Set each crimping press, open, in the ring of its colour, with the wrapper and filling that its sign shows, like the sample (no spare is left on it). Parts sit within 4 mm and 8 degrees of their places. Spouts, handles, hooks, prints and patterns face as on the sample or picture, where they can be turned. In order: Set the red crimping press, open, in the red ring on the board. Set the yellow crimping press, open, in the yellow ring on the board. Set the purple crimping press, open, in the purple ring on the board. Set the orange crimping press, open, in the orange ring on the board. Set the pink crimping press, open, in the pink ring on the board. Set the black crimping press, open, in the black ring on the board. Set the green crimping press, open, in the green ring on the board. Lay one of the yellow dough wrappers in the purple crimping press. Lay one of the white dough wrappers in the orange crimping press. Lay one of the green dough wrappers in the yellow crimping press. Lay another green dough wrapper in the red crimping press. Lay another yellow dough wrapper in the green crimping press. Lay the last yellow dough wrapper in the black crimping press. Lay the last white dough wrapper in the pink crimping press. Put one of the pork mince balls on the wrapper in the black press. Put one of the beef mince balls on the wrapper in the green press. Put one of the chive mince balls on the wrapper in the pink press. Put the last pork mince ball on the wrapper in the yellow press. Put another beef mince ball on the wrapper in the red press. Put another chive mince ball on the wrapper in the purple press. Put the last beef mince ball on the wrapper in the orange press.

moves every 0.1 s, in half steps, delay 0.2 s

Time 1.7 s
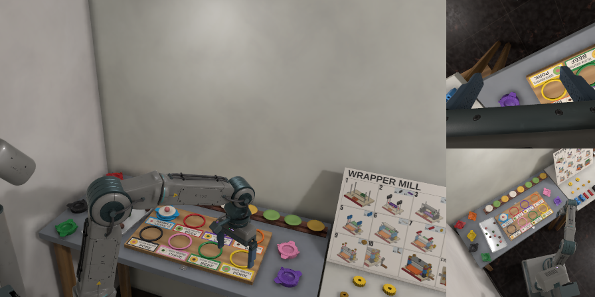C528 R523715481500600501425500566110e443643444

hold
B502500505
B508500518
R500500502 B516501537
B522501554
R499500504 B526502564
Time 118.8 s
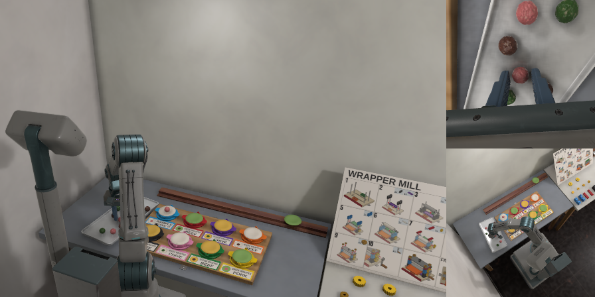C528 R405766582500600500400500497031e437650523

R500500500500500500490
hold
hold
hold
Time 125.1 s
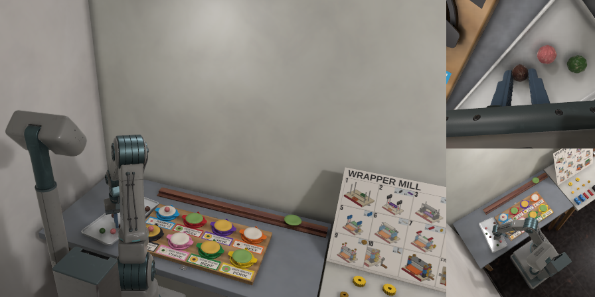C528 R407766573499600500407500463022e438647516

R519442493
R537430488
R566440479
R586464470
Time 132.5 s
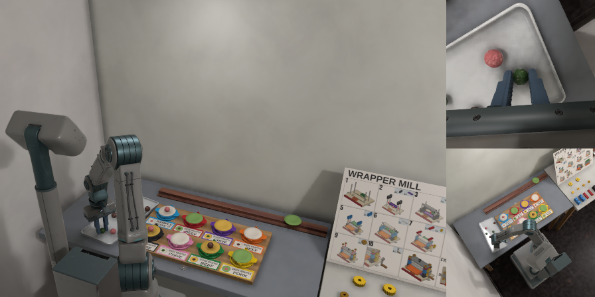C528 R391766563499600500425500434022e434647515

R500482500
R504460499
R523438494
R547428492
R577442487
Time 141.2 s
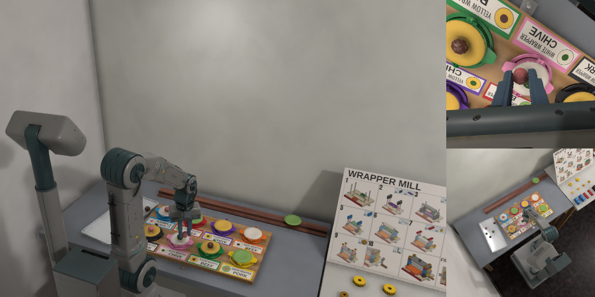C528 R480750544499600501404500471021e443641480

R613500474500506498500
R613500474500506498500
R611502474500508498500
R611506474
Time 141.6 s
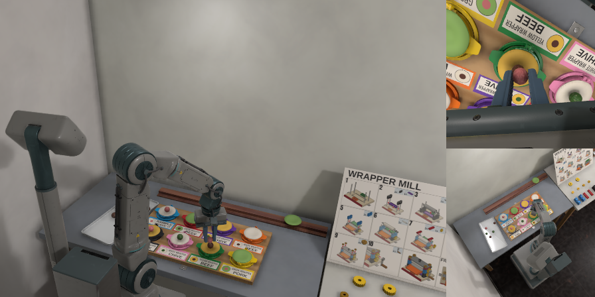C528 R504750538500600501403500476021e449641487

R607512474500504500500
R582526481
R553538487
R525534494
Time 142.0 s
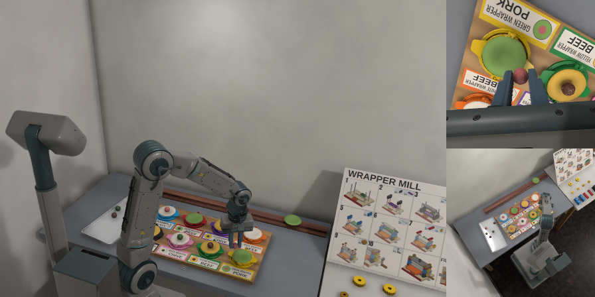C528 R527752532500600501402500480021e460644497

R508526499
hold
R498504500
hold
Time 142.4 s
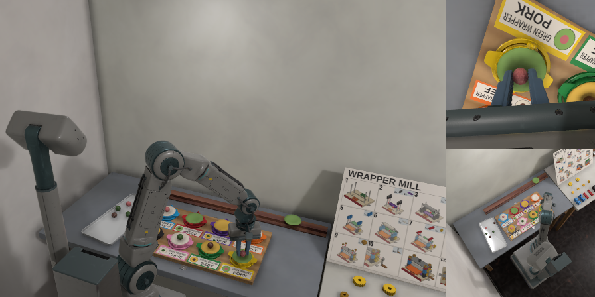C528 R532758531500600501402500480021e467646502

hold
hold
R500500500500500500510
hold
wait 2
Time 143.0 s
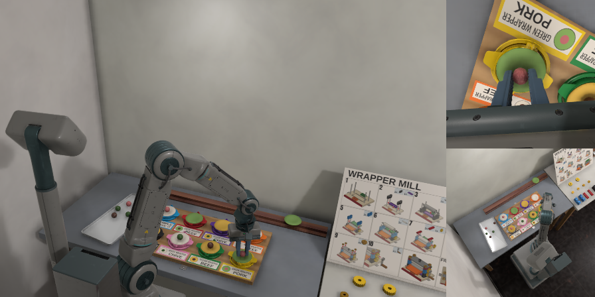C528 R531759531500600501402500480021e467646503

R498490500
R496472501
R477462510
R443462525
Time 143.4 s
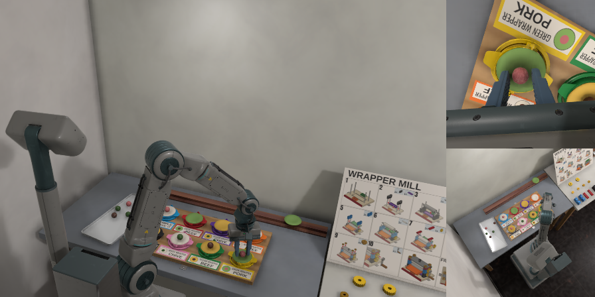C528 R531758531500600501402500480031e467646502

R413472538
R400486543
R396496545498500500500
R396500545
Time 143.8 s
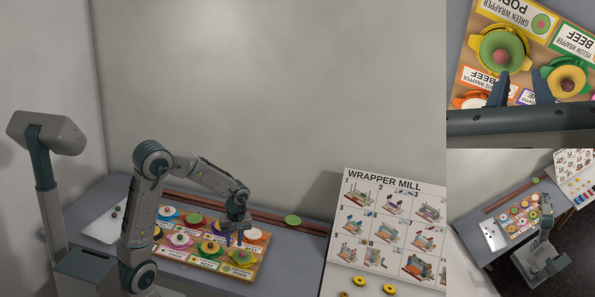C528 R523751535500600501402500480031e458643496

R396500545
R398500545
R398500545
R396500545
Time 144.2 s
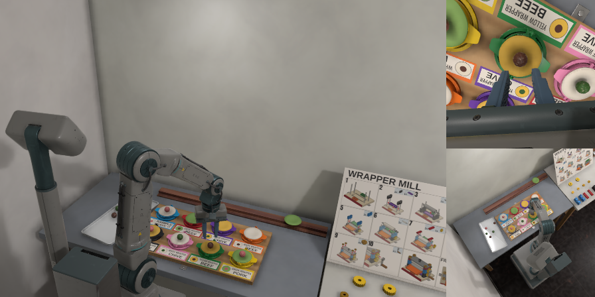C528 R498750545501600500402501480031e450642490

R396500545
R398500545
R398500545
R396500545
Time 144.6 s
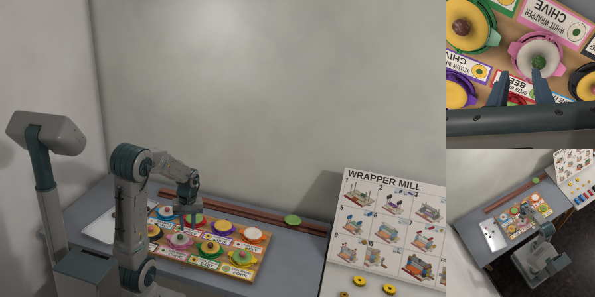C528 R475750555500600500402500480031e447641489

R396500547
R396500547
R398500547
R398500545
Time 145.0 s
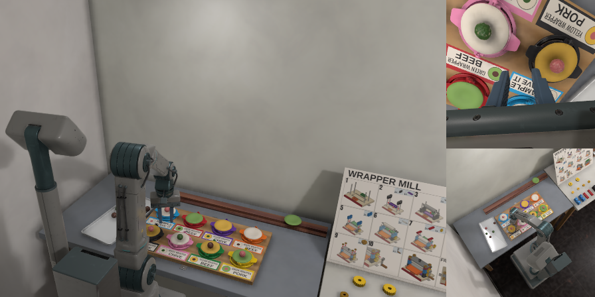C528 R453750565500600500402500480031e445642492

R398500545
R396500545
R396500545
R396500547
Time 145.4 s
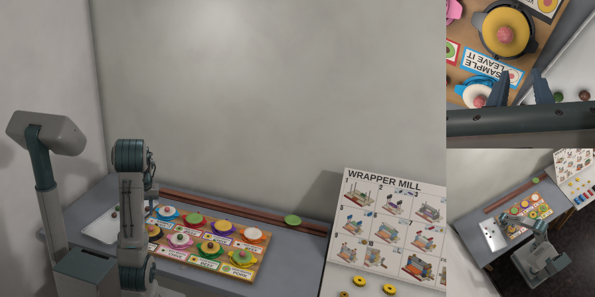C528 R431750574500600500402500480031e443643502

R398504545
R402512544
R421520535502500500500
R449528522
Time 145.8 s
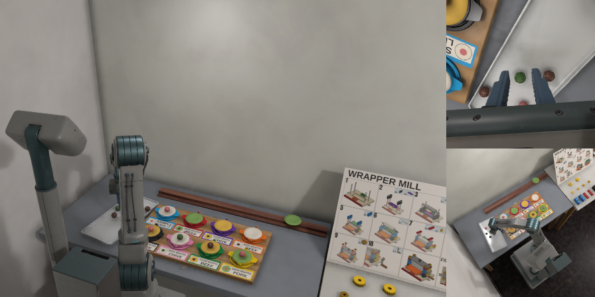C528 R408750584500600500402500480031e438647514

R475524510
hold
hold
hold
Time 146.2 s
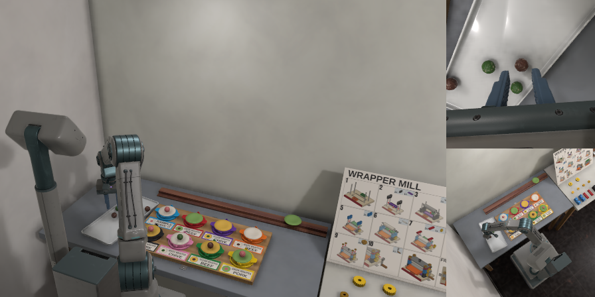C528 R396755589500600500402500480031e434651524

R500500500
R500502500
R500514500
R500526500
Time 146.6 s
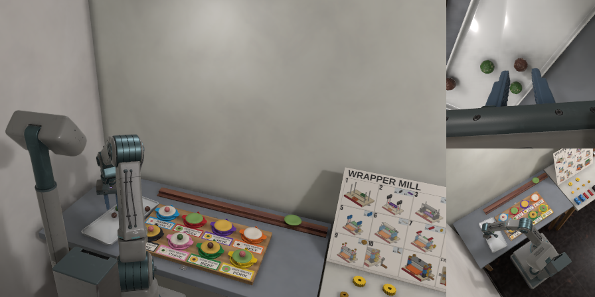C528 R396756589500600500402500480031e434651524

R500538500
R500542500
R502536500
R502522500
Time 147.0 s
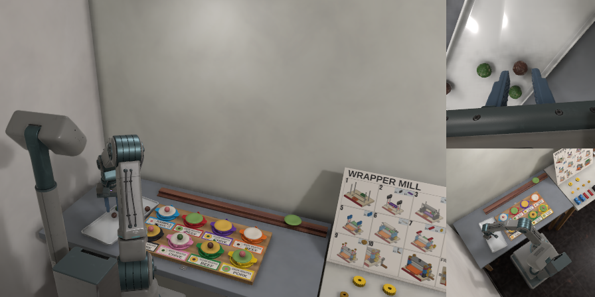C528 R396761589500600500402500480031e433652526

R500510498
R500504500
hold
hold
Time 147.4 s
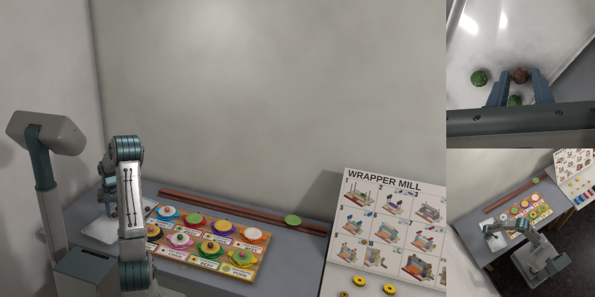C528 R396766589500600500402500480031e432654529

R502498500500500500490
hold
hold
hold
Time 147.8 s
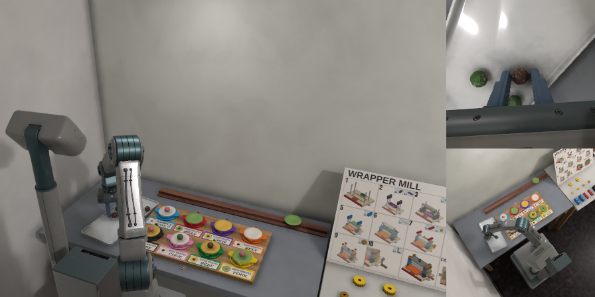C528 R396766589500600500402500480022e432654529

hold
hold
R500484500
R502464500
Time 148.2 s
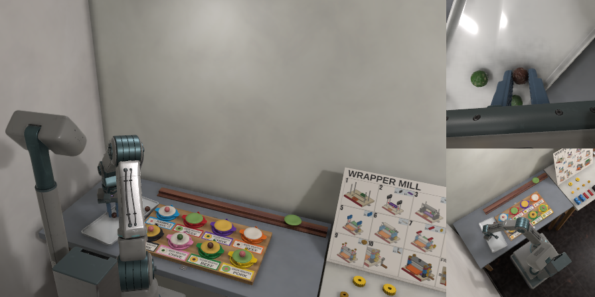C528 R396766589500600500402500480021e432654529

R518440497
R540430498
R568442495
R588464494
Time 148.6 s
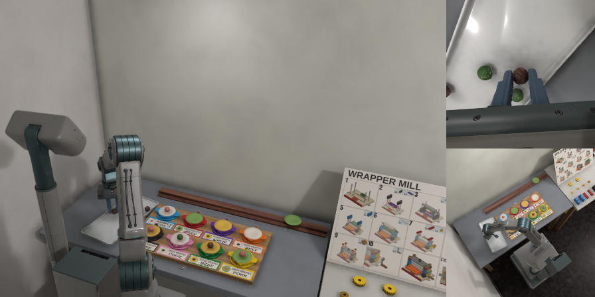C528 R396761589500600500402500480021e434652525

R600482494
R606494493
R606500493
R604500493
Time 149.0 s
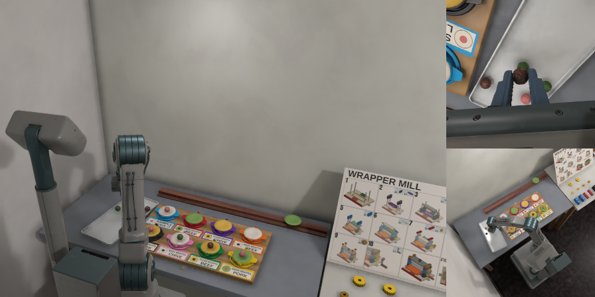C528 R415750588500600501402500480021e440647516

R604500493
R604500493
R606500493
R606500493
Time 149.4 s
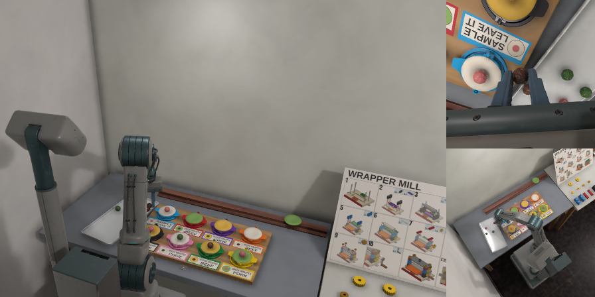C528 R437750587500600501402500480021e446646512

R606500493
R604502493
R602508494
R596514494
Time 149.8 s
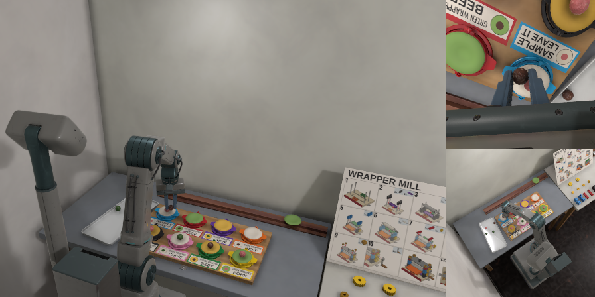C528 R460750586500600501402500480021e451646510

R570526497
R540536498
R516534497
R504524499500500500500
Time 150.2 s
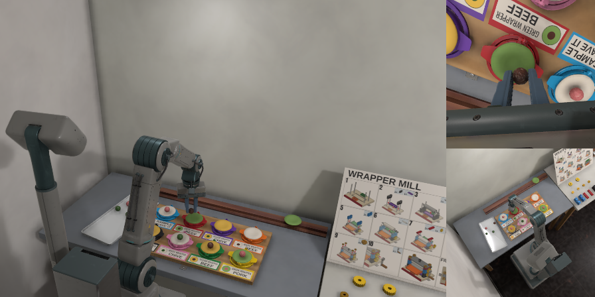C528 R479752585500600501402500480021e457647513

R500512500
hold
hold
hold
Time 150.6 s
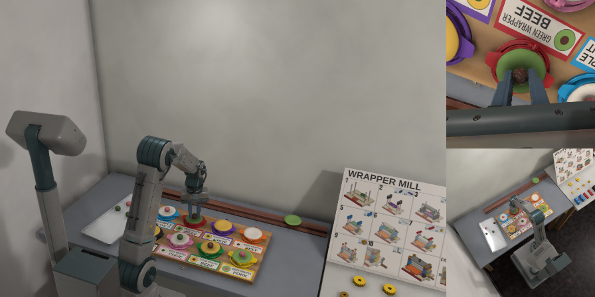C528 R482759584500600501402500480021e459649516

R500500500500500500509
hold
hold
hold
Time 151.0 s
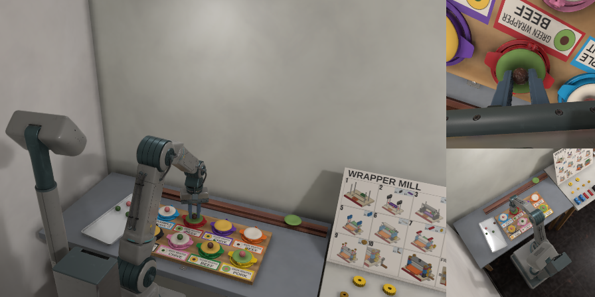C528 R482759584500600501402500480030e459649516

R498490500
R498472500
R476460504
R440460508
